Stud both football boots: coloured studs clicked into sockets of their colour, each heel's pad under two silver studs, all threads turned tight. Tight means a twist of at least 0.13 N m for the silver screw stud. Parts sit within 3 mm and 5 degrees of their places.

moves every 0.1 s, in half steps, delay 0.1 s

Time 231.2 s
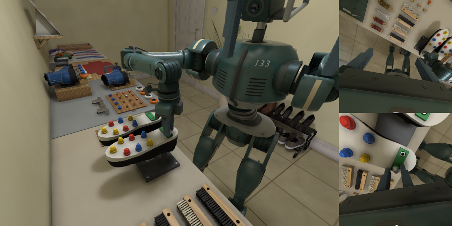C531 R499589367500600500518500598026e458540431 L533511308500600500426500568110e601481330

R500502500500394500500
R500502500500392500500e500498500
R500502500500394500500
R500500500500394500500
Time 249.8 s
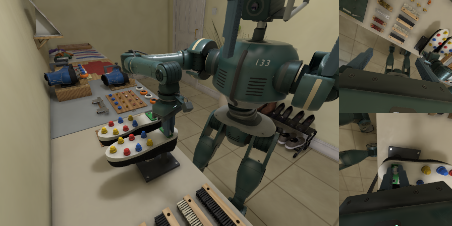C531 R499590367500600499424500435016e458543431 L533511308500600500426500568110e601480330

R500500500503606500500
R500500500503606500500
R500500500502606499500e502490499
R500500500500606500500
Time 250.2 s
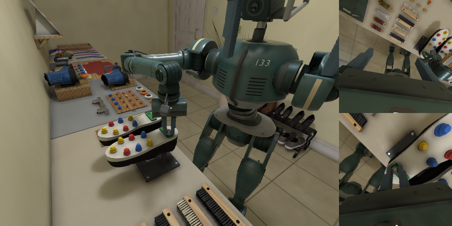C531 R499590367500600500400500510016e458542430 L533511308500600500426500568110e601480330

R500500500500606500500
R500500500502606499500
R500500500502606499500
R500500500502606499500
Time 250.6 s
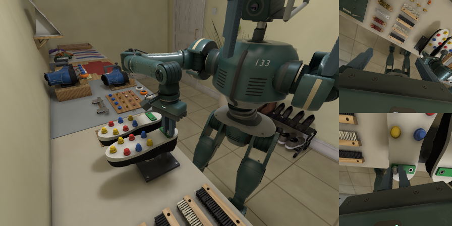C531 R499590367500600500438500578016e458542431 L533511308500600500426500568110e601480330

R500500500501606502500
R500500500503606500500
R500500500502606499500
R500500500502606499500e502488499
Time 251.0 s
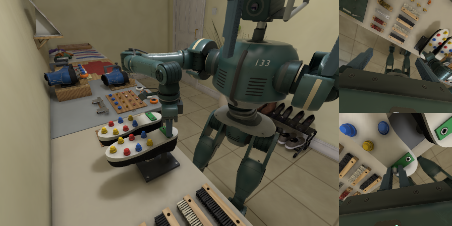C531 R499590367500600500504500600016e458542431 L533511308500600500426500568110e601480330

R500500500500582500500
R500500500500538500500
hold
hold
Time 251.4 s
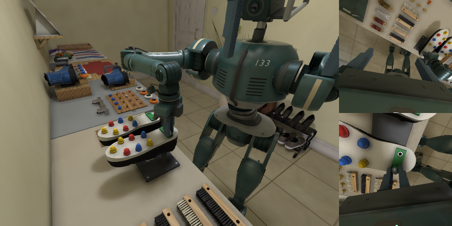C531 R499590367500600499549500587016e458540431 L533511308500600500426500568110e601481330

R500500500500500500510
hold
hold
hold
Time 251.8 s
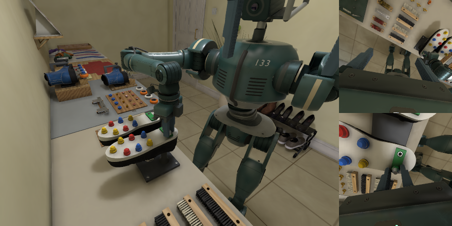C531 R499590367500600499549500587026e458540431 L533511308500600500426500568110e601481330

R500500500500494500500
R500500500500456500500
R500500500500414500500
R500500500500398500500
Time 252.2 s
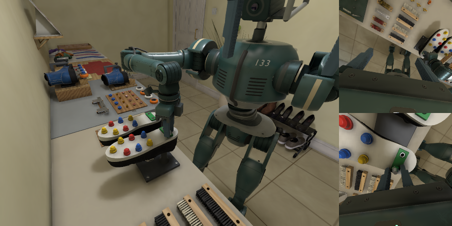C531 R499590367500600500527500596026e458540431 L533511308500600500426500568110e601481330

R500500500500396500500
R500500500500394500500
R500500500498394501500
R500500500497394500500
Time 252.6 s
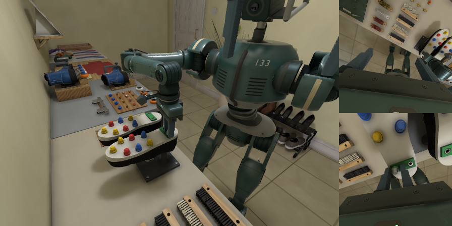C531 R499590367500600500441500581026e458542430 L533511308500600500426500568110e601481330

R500500500499394498500e502498499
R500500500500394500500
R500500500500394500500
R500500500500396500500
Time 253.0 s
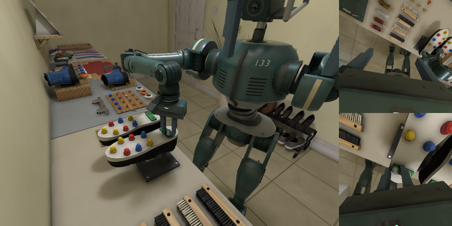C531 R499590367500600500401500514026e458542430 L533511308500600500426500568110e601481330

R500500500497394500500
R500500500497394500500
R500500500500396500500e500498500
R500500500500394500500
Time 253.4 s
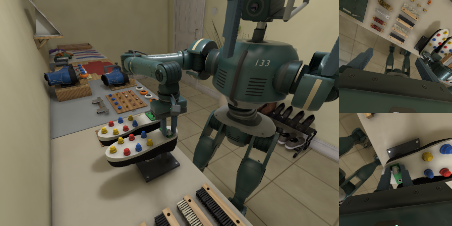C531 R499590367500600500421500439026e458543430 L533511308500600500426500568110e601480330

R500500500500394500500
R500500500500394500500
R500500500498394501500
R500500500497394500500
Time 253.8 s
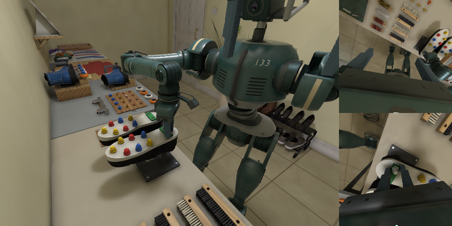C531 R499590367500600500490500400026e458544430 L533511308500600500426500568110e601480330

R500500500500394500500e498496501
R500500500500394500500
R500500500500394500500
R500500500500394500500
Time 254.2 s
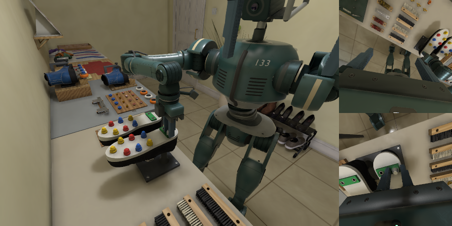C531 R499590367500600500565500424026e458544430 L533511308500600500426500568110e601480330

R500500500500394500500
R500500500500394500500
R500500500500402500500
R500500500500440500500
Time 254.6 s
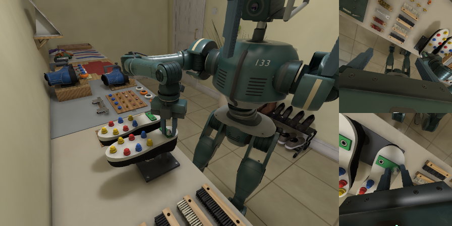C531 R499590367500600500599500483026e458545430 L533511308500600500426500568110e601480330

R500500500500478500500
hold
hold
R500500500500502500474
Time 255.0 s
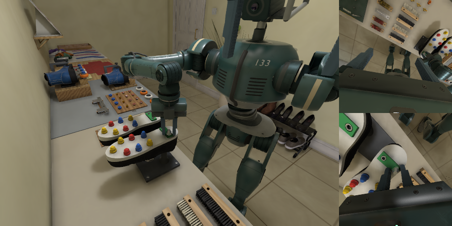C531 R499590367500600500600500502026e458545430 L533511308500600500426500568110e601480330

hold
hold
hold
R500500500500506500500
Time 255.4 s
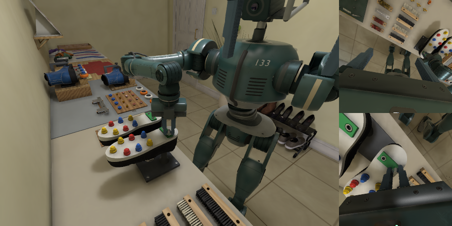C531 R499590367500600500600500501016e458545430 L533511308500600500426500568110e601480330

R500500500500546500500e498494504
R500500500500588500500
R500500500500604500500
R500500500500606500500
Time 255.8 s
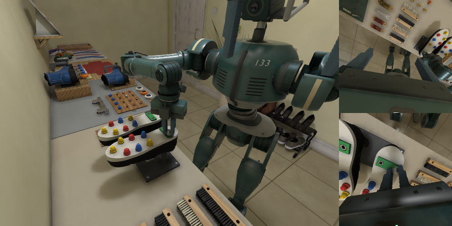C531 R499590367500600500591500458016e458545430 L533511308500600500426500568110e601480330

R500500500500608500500
R500500500500608500500
R500500500502608499500e499490498
R500500500502608499500
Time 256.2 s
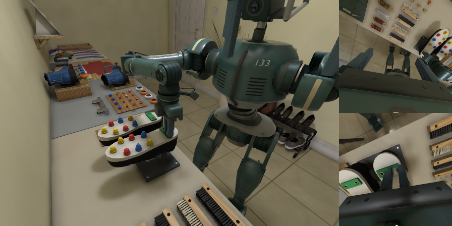C531 R499590367500600500521500402016e458544430 L533511308500600500426500568110e601480330

R500500500501608502500
R500500500501608502500
R500500500502608499500
R500500500502608499500
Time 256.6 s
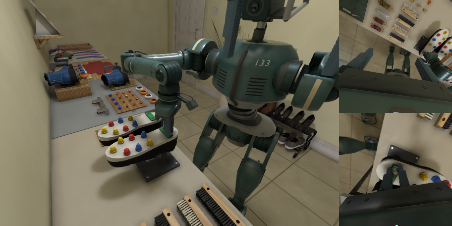C531 R499590367500600500442500418016e458543430 L533511308500600500426500568110e601481330

R500500500502608499500
R500500500502608499500
R500500500502606499500
R500500500503608500500
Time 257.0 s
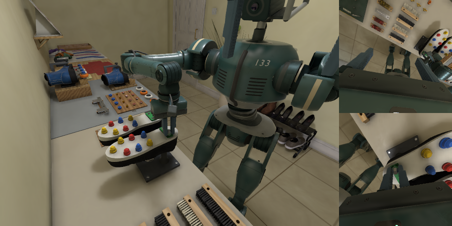C531 R499590367500600500401500486016e458543431 L533511308500600500426500568110e601481330

R500500500503608500500e500488500
R500500500500610500500
R500500500500608500500
R500500500500608500500
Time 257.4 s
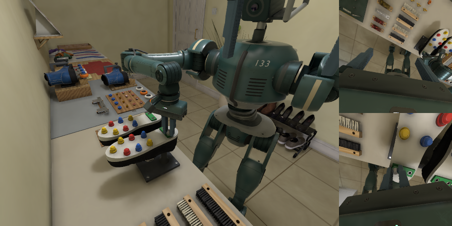C531 R499590367500600500417500555016e458542431 L533511308500600500426500568110e601481330

R500500500502610499500
R500500500502604499500
R500500500501586502500
R500500500501564502500
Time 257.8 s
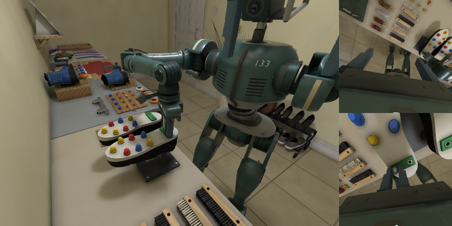C531 R499590367500600500485500599016e458541431 L533511308500600500426500568110e601481330

R500500500500534500500
hold
R500500500500506500500
hold
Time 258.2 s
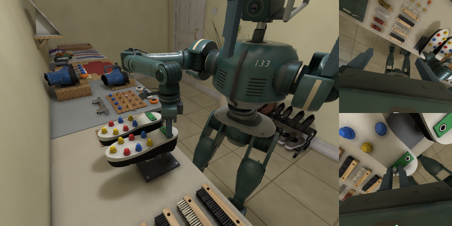C531 R499590367500600500499500600016e458541431 L533511308500600500426500568110e601481330

hold
R500500500500502500510
hold
hold
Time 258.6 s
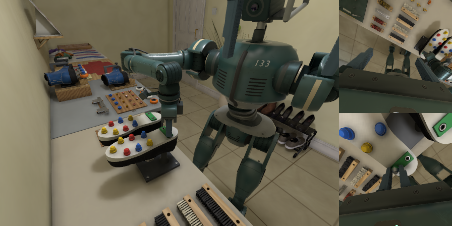C531 R499590367500600500500500600023e458541431 L533511308500600500426500568110e601481330

hold
R500496500
R498474501
R494454509
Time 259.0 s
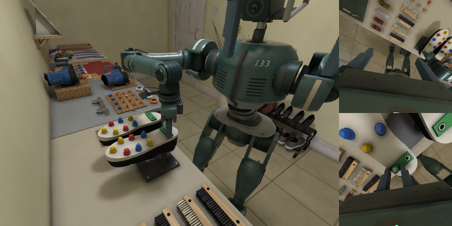C531 R499588367500600500501500600026e458540431 L533511308500600500426500568110e601481330

R478452537500494500500
R458460564500488500500
R448470580499486498500
R445478587502484499500
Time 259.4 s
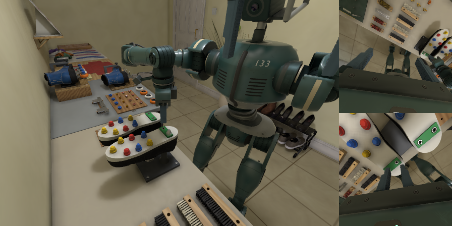C531 R491579380500600499494501600026e456538446 L533511308500600500426500568110e601481330

R445488589502484499500
R442496589500486500500e514506615
R442504589500486500500e524504615
R444512588501484502500
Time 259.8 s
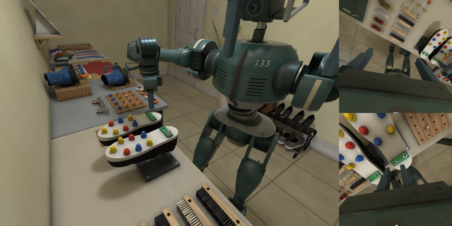C531 R479577397500600499484501599026e458539464 L533511308500600500426500568110e601481330

R447524585501484502500
R446536584500486500500
R448550577500486500500
R455564569501484502500
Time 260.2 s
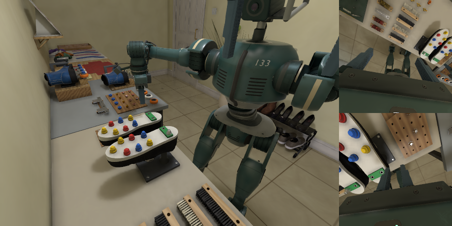C531 R466585418500600500471500596026e469542492 L533511308500600500426500568110e601481330

R463578558501484502500
R468586547500486500500
R475590534498486501500
R484590522498486501500
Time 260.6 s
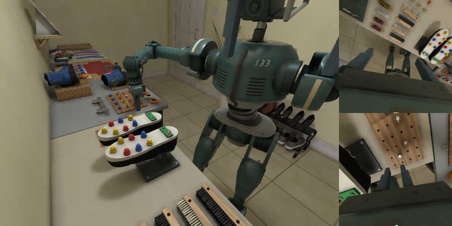C531 R459604428500600500460500592026e476543502 L533511308500600500426500568110e601481330

R494576512501484502500
R496558505501484502500
R498538501500486500500
R500522500500488500500
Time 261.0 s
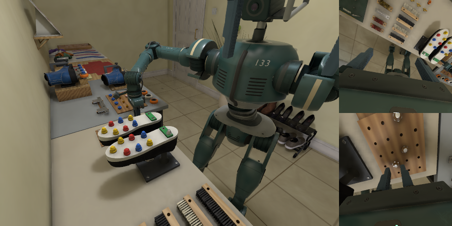C531 R458617430500600500451500587026e476544501 L533511308500600500426500568110e601481330

R500510500498492501500
hold
hold
hold
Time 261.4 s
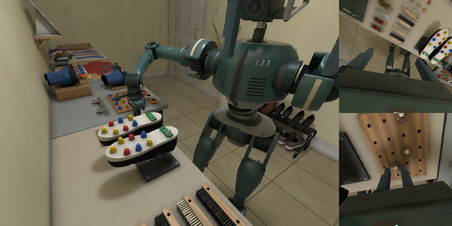C531 R458619430500600500446500584026e476544501 L533511308500600500426500568110e601481330

R500514500
R501528502
R500530500
R500522500
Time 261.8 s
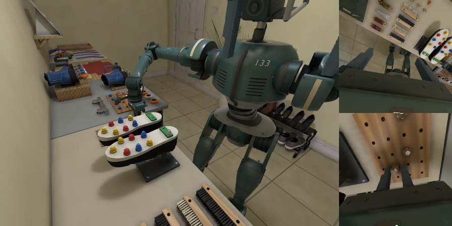C531 R458623430500600500446500584026e475544500 L533511308500600500426500568110e601481330

R500512500
hold
R500500500
hold
R500500500502500499474
hold
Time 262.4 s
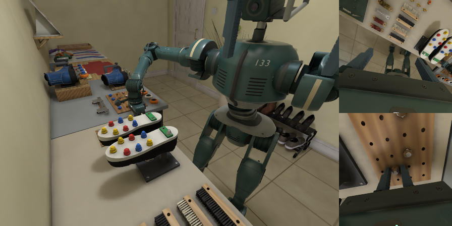C531 R458625430500600500446500584026e474545499 L533511308500600500426500568110e601481330

R500500500500500500500
hold
R500496500
R500480500
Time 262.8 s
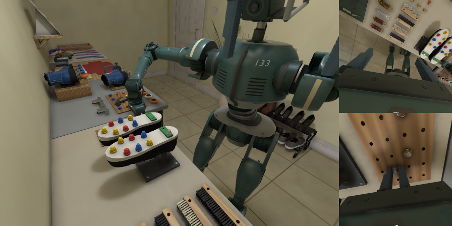C531 R458625430500600500446500584016e474545500 L533511308500600500426500568110e601481330

R500460500500498500500
R502440499500484500500
R502428496500470500500
R504424492500464500500
